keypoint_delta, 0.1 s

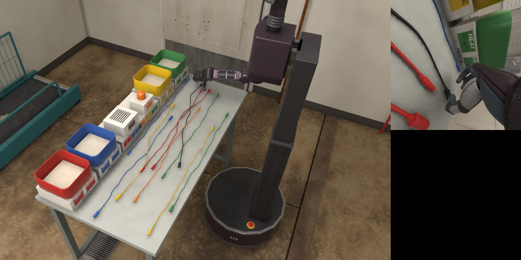R 77 1238 1668, 28 83 49, -87 0 49, 18, tips 14 18 91, 14 60 91, 6 36 59, -8 34 51, -19 34 46. Base. Camera 1262, 3 70 71, 100 -4 0

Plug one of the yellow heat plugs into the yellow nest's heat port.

R483474475480508497486506490t500502500i499500500m500500503r500500503l501499503 B500500500
